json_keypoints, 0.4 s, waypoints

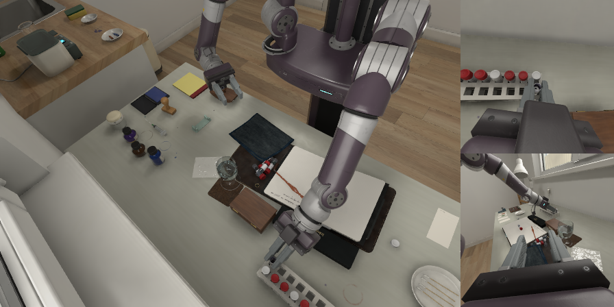R 387 -131 187, 38 91 -17, 92 -39 1, 46. L 674 253 68, 77 -11 -63, -15 -99 -1, 15. Camera 803 354 768, -35 -47 -81, -67 73 -14
{"right": {"points": [341.1, -240.1, 207.2, 356.5, -118.4, 186.3, 417.1, -143.7, 187.0]}, "left": {"points": [582.3, 266.4, 144.4, 671.5, 236.3, 68.1, 676.8, 270.5, 68.5]}}

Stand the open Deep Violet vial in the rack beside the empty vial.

{"right": {"points": [341.3, -239.9, 207.0, 356.4, -118.2, 186.3, 417.1, -143.3, 187.1]}, "left": {"points": [581.9, 266.5, 136.0, 671.9, 238.9, 60.1, 676.3, 268.0, 60.5]}}
